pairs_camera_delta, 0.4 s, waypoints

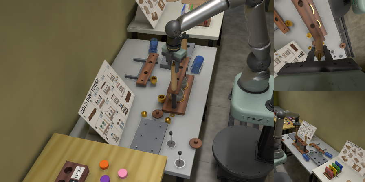R 181 -110 1473, 8 74 67, 76 39 -52, 29. Camera 1217, -8 -74 -67

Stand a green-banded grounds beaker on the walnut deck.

position x=+0 y=-1 z=+0 rotation rx=+2.3 ry=+19.8 rz=+18.0 grip=-28
